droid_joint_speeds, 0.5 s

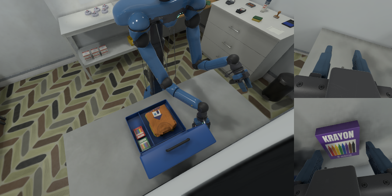R joints -17 35 62 -14 -77 -145, 705 -81 811, 40 -12 -91, 30 95 1, 94. L joints 10 19 118 4 -82 -3, 651 299 1028, 82 8 -57, 10 -100 0, 46. Torso joints 619. Base. Camera 862 -534 1823, -52 20 -83, 46 88 -8

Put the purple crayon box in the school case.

[0.00, 0.01, -0.09, -0.02, 0.07, 0.02, 0.00, 0.00, 0.00, 0.00, 0.00, 0.00, 0.00, 0.51, 0.000, 0.000, 0.000, 0.000]
